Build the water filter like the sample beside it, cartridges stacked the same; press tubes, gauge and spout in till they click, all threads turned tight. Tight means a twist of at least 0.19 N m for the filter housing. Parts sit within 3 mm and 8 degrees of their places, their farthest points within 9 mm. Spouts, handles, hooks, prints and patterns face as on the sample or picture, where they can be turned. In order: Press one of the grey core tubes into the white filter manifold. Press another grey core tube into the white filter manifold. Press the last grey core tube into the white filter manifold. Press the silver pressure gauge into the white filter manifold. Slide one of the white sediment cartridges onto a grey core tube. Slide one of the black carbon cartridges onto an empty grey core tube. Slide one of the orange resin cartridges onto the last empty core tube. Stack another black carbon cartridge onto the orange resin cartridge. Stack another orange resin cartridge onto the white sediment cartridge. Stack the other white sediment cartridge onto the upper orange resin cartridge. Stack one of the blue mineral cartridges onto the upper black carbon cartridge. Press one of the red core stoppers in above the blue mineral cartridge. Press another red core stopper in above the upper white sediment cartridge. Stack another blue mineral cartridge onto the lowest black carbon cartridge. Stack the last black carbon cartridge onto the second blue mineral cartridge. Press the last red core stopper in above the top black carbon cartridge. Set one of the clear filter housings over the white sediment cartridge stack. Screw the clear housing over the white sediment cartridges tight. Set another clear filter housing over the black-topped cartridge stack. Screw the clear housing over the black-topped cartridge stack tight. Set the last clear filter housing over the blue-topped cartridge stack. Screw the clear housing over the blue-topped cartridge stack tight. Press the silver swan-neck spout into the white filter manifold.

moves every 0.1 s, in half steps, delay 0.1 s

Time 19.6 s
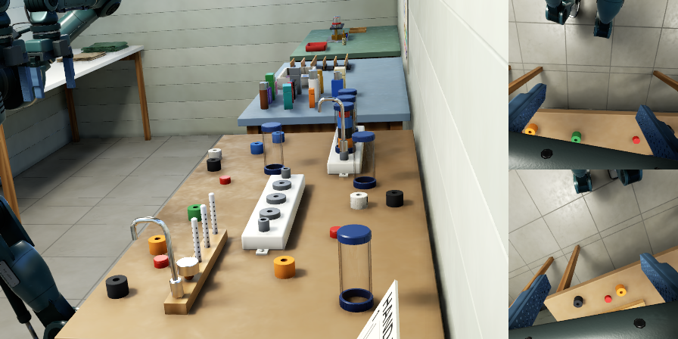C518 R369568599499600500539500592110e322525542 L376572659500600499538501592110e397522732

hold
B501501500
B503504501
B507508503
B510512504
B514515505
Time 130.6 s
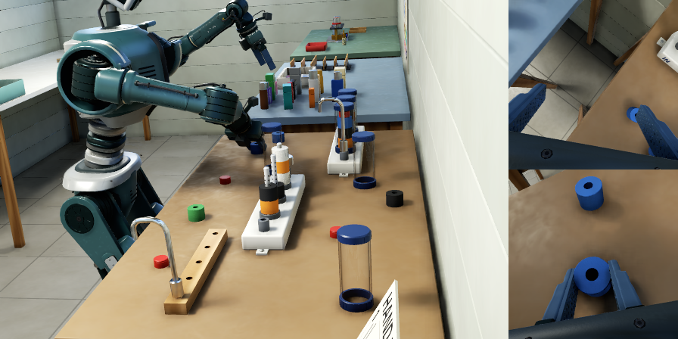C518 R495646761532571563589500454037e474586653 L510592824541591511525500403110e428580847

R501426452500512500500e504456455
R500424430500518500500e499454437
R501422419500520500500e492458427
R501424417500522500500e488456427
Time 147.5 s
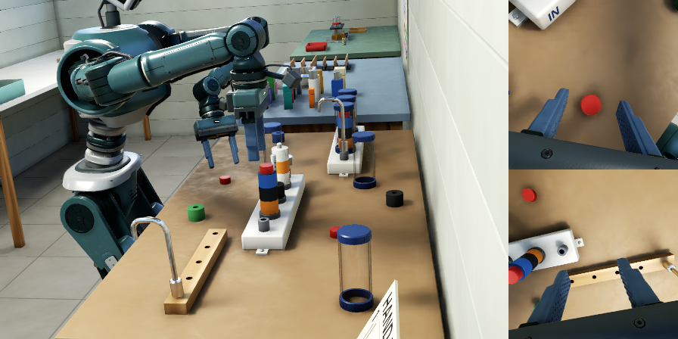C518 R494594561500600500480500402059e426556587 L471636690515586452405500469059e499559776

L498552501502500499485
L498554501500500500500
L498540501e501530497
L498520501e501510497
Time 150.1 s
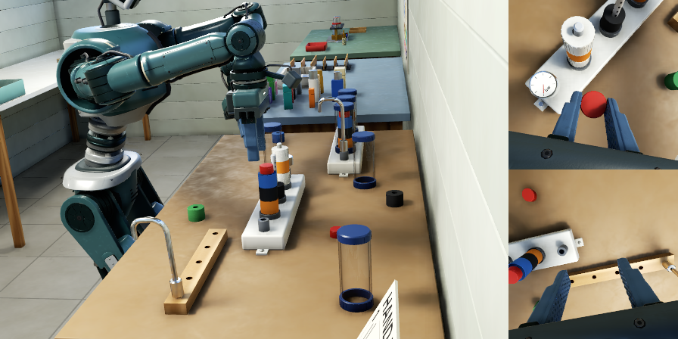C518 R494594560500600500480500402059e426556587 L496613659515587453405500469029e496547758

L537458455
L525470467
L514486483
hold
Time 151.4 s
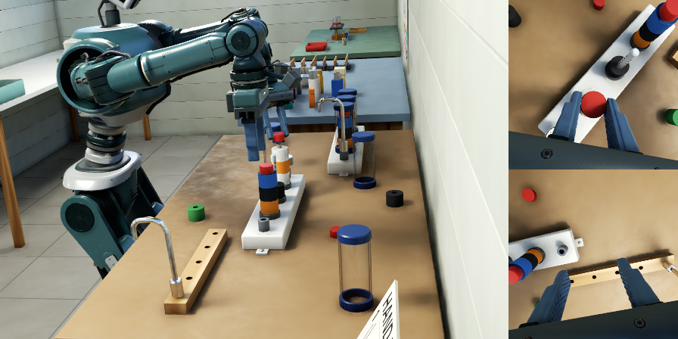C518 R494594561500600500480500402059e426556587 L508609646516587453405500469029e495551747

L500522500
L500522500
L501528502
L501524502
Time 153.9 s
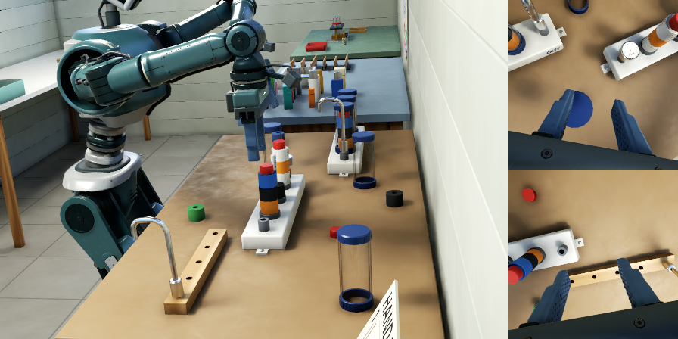C518 R494594561500600500480500402059e426556587 L504601705533587464427500432047e488536799

L490478611503476503500e448500595
L491478609502476504500e442510596
L492480611501476502500e434518594
L491480613503476501500
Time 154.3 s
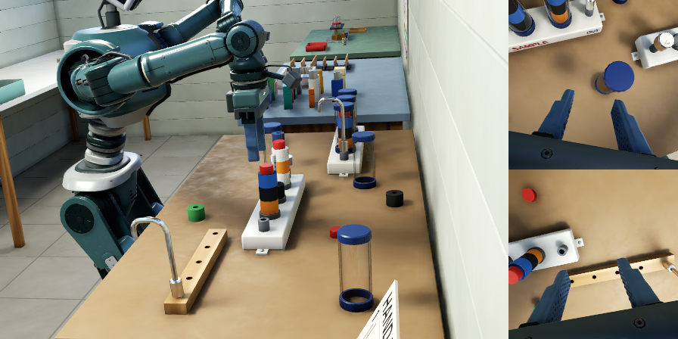C518 R494594561500600500480500402059e426556587 L502595732539588472442500419047e475538820

L493482612503476503500
L497486613502478504500
L504490614501478502500
L509492614503476501500
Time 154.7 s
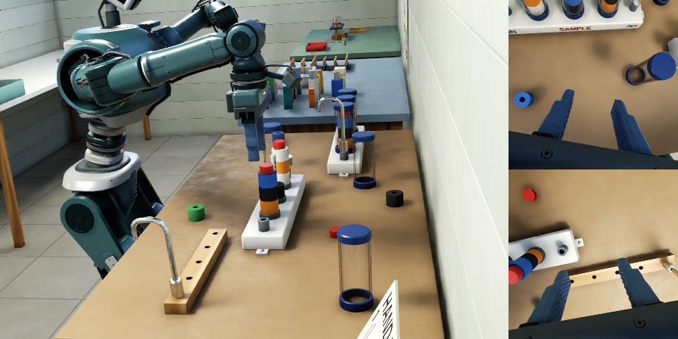C518 R494594561500600500480500402059e426556587 L501592754541588478455499411047e458550838

L512496613503476503500
L515498614501476502500
L517500613501476502500
L518500615503476501500
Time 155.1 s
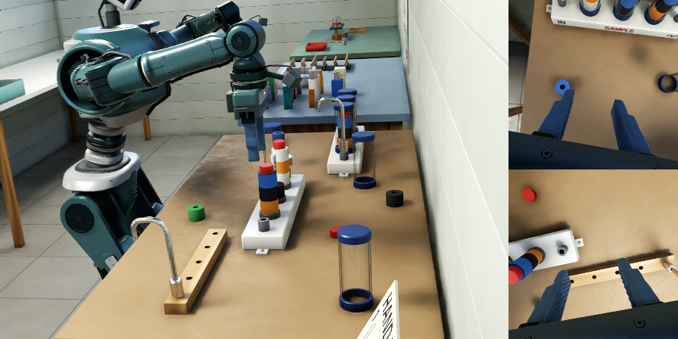C518 R494594561500600500480500402059e426556587 L505592781544589487474499404047e441565846

L518500615503476501500e443556510
L517502613502478504500e454550505
L519502612502478504500e462542503
L517502613501476502500e467532499
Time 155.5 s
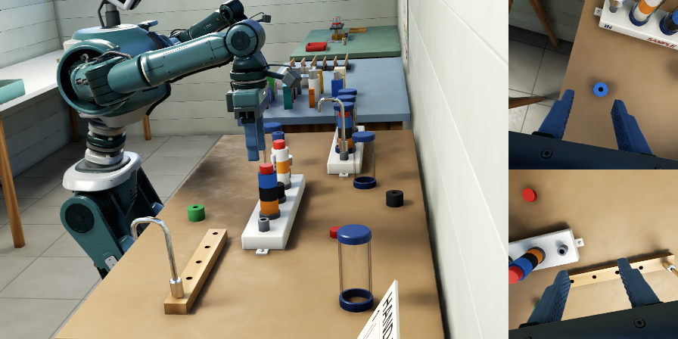C518 R494594561500600500480500402059e426557587 L509592806544590495490499400047e431575848

L517500613503476501500e473526499
L517500613503476501500e479520498
L517502613501476502500
L517500613501476502500
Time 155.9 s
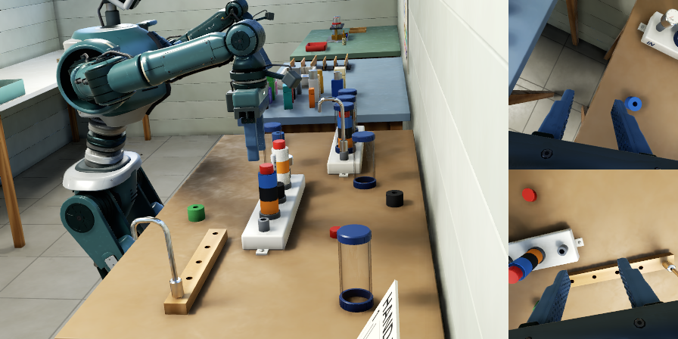C518 R494594561500600500480500402059e426556587 L512592830543590503508499400047e426580847

L516500611501476502500
L515500605503478501500e503498501
L514500586502482499500e509498500
L510498563502488499500e509496500
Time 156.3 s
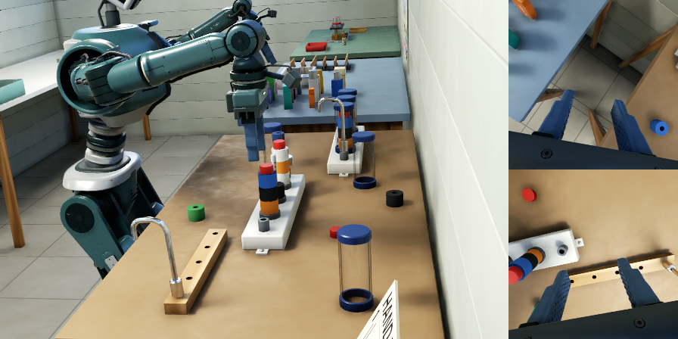C518 R494594561500600500480500402059e426556587 L515592849541591509522500402047e426579848

L506498533502494499500
hold
L500500500
hold
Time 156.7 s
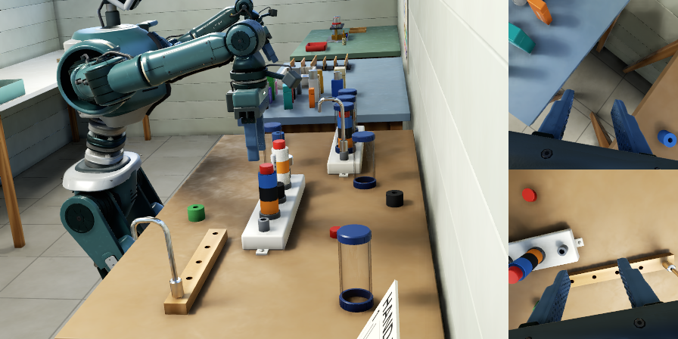C518 R494594561500600500480500402059e426556587 L516592854541590511524500403047e427579848

hold
L500500500 B500498500
B501494500
B502490500
B503486500
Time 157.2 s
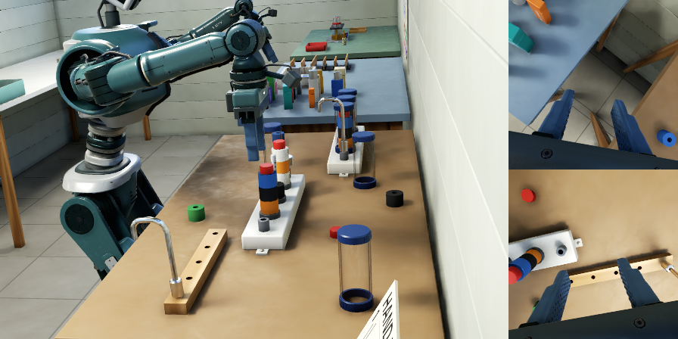C518 R494594558500600500480500402059e426556584 L515592851541590511524500403047e427579845

B503483500
B503479500
B504476500
B505473500
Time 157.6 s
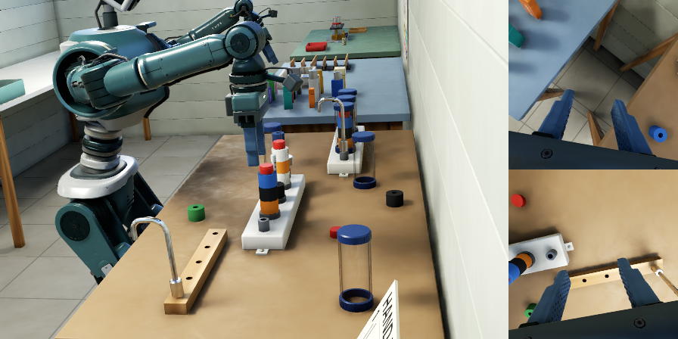C518 R494594549500600500480500402059e426556575 L515592843541590511524500403047e426579836

B506471500
B506468500
B506465500
B506464500
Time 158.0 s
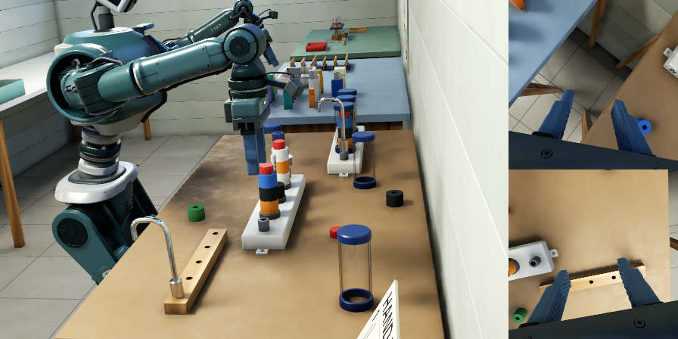C518 R494594535500600500480500402059e425556561 L515592828541590511524500403047e426579822

B507463500
B507463500
B507462500
B507462500
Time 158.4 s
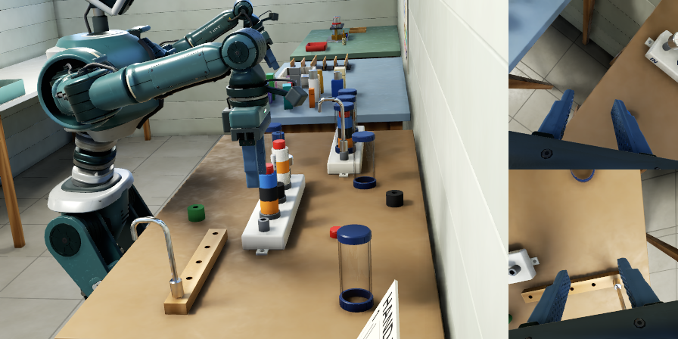C518 R493594516500600500480500402059e425556545 L515592810541590511524500403047e426579806

B507462500
B507463500
B507464500
B506465500
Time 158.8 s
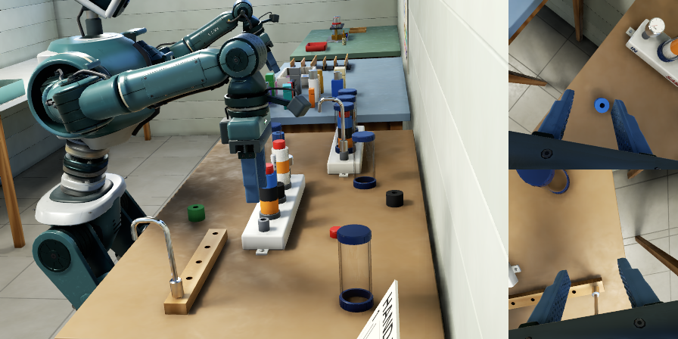C518 R493594500500600500480500402059e425556528 L514592793541590511524500403047e426579789

B506468500
B505471500
B505473500
B504476500
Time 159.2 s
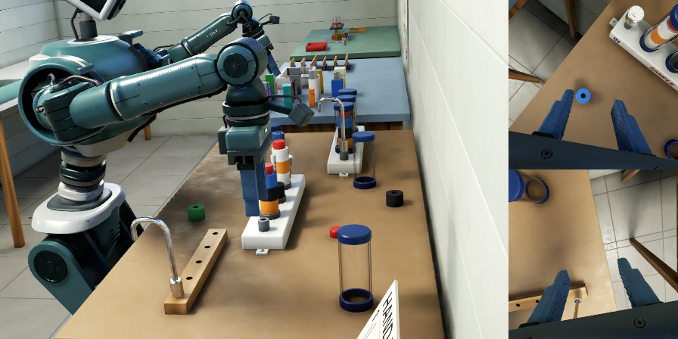C518 R493594489500600500480500402059e425556515 L514592782541590511524500403047e425579776

B504479500
B503483500
B503486500
B502490500
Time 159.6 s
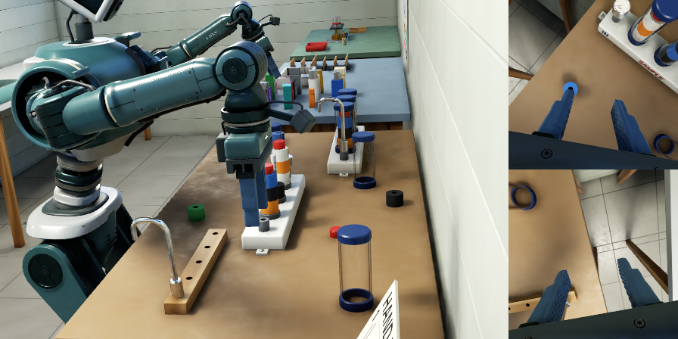C518 R493594480500600500480500402059e424556507 L514592773541590511524500403047e425579768

B501494500
hold
hold
hold
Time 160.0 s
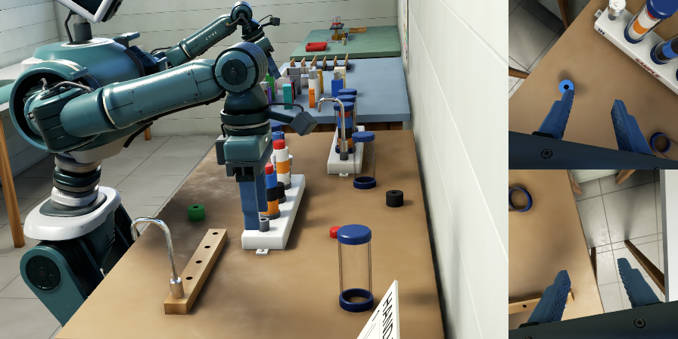C518 R493594479500600500480500402059e424556505 L514592772541590511524500403047e425579766

hold
hold
L500526509499498498504
L502554519501498497510
L500576526500498496500
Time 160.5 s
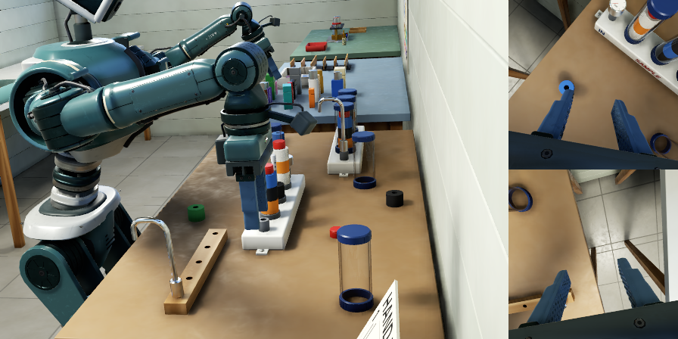C518 R493594479500600500480500402059e424556505 L514596773542590511525500403055e423580766

L500588530502496495505e469528494
L501594532502496495500e473530492
L502598534502496495506e477526493
L502596534501496493500e480522494
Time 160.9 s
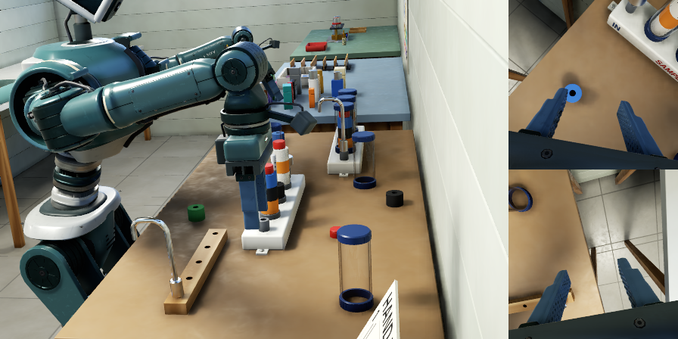C518 R493594479500600500480500402059e424556505 L515618781545588513528500404068e417586765

L501590532501496493500e484518494
L500572524500496496500e491514495
L501550517501498497500
L500526509
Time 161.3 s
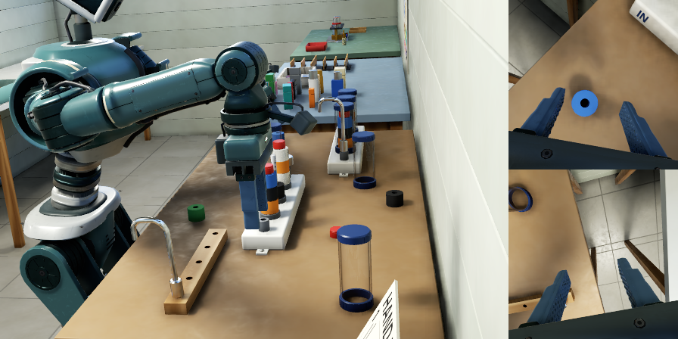C518 R493594479500600500480500402059e424556505 L515633786547587515530500405068e415589764

L499508503500500500503
hold
hold
hold
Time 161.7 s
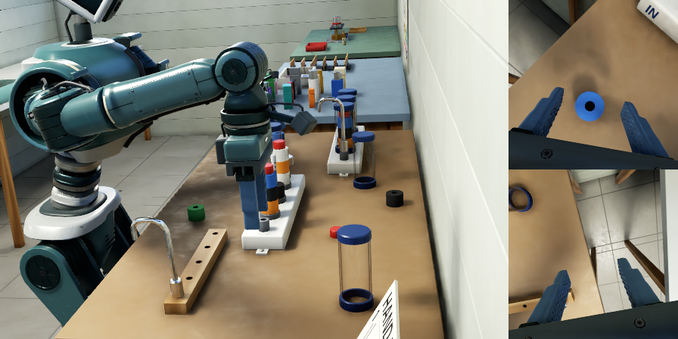C518 R493594479500600500480500402059e424556505 L515635787547587515530500405071e415589764

hold
L500524500500500500485
L498546501500500500483
L498550501e498510496
L498536501
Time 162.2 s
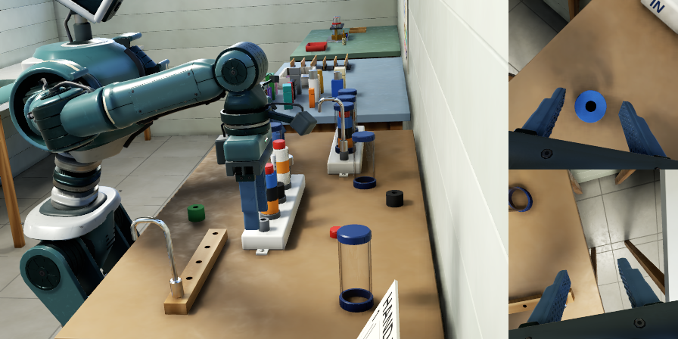C518 R493594479500600500480500402059e424556505 L515641787547587515530500405057e415590763

L500520500
hold
hold
L500500500500500500478
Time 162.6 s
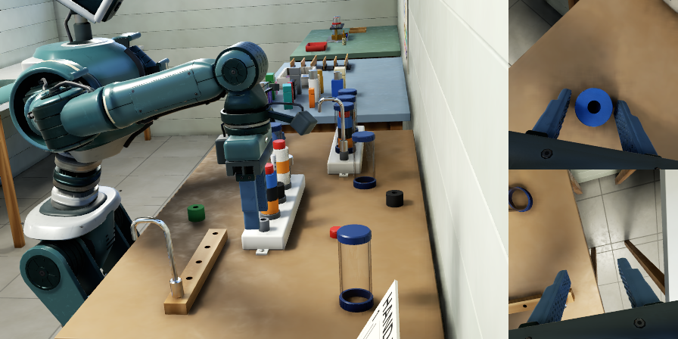C518 R493594479500600500480500402059e424556505 L515645787547587515530500405054e415590763

hold
hold
hold
hold
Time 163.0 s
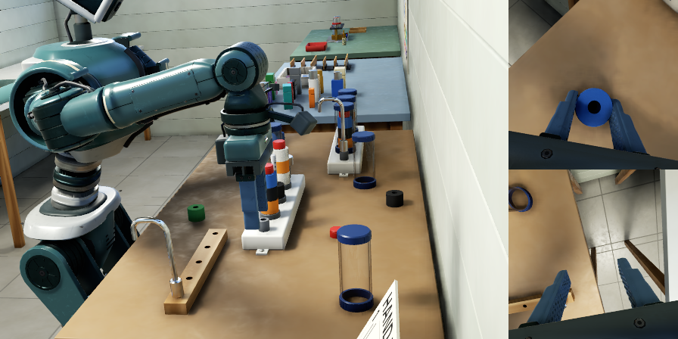C518 R493594479500600500480500402059e424556505 L515645787547587515530500405037e415590763

hold
L500500500500500500493
L500500500500500500504
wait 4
L501472488
L501444471500502500500
L503436442500506500500e491498500
L505444417500508500500e493502499
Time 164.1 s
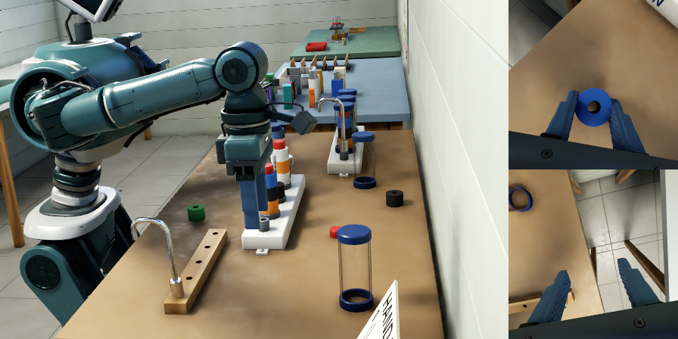C518 R493594479500600500480500402059e424556505 L515636780548587514528500404037e414589763

L506444405500510500500e501496502
L505444402500510500500e511490504
L506444404500510500500e518488505
L505446402500510500500e525482507
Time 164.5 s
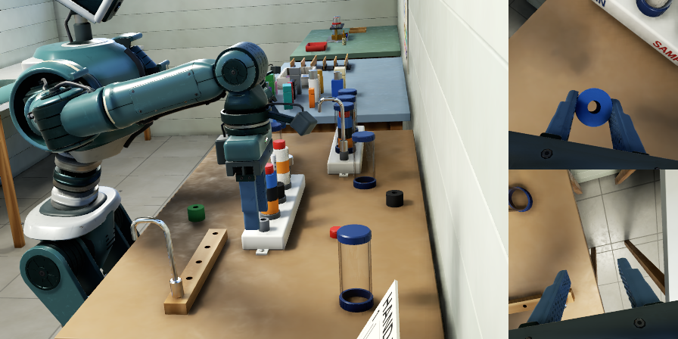C518 R493594479500600500480500402059e424556505 L516625762549586512523500403037e415588764

L507446401498510501500e534478507
L506446404498510501500e540474506
L506446404500510500500e547462508
L505444402500510500500e553454507
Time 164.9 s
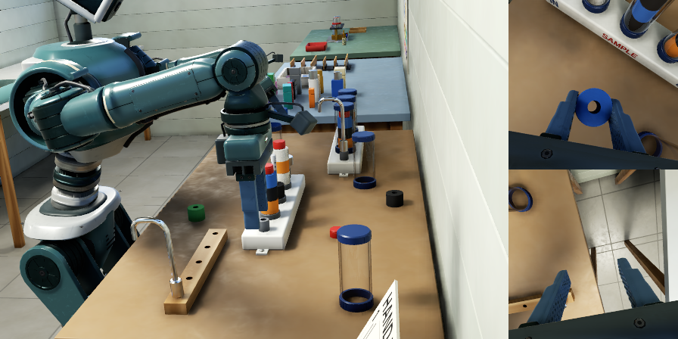C518 R493594479500600500480500402059e424556505 L517613741550587508515500401037e423581766

L505444402500510500500
L506446404500510500500
L502454401498512501500
L496462397498512501500
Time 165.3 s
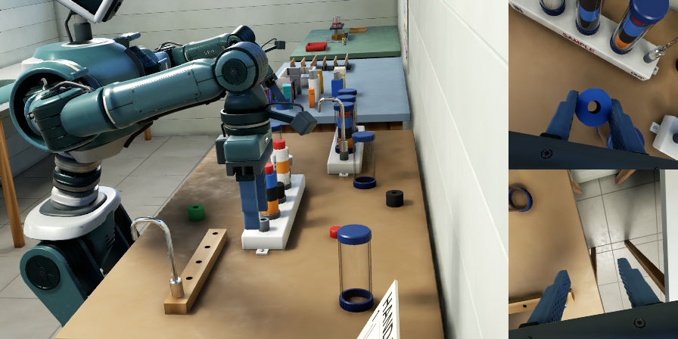C518 R493594479500600500480500402059e424556505 L518601719550587504508501400037e437568766

L488476394500510500500
L482486390500510500500
L479498391500510500500
L475506393498510501500
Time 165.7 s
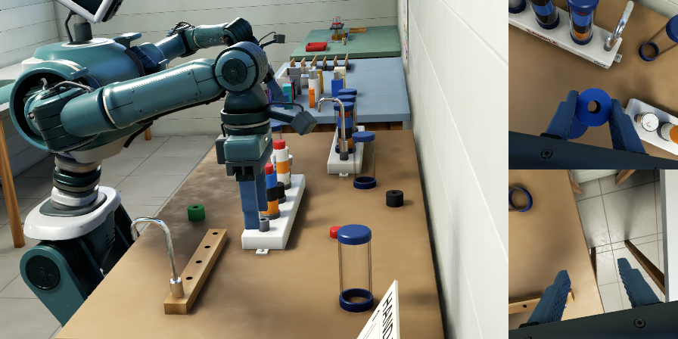C518 R493594479500600500480500402059e424556505 L514597692550587500499501400037e453554759

L473512394498510501500e573438446
L473514394499510498500e575436432
L472514392499510498500e578442418
L472514392500512500500e575450408
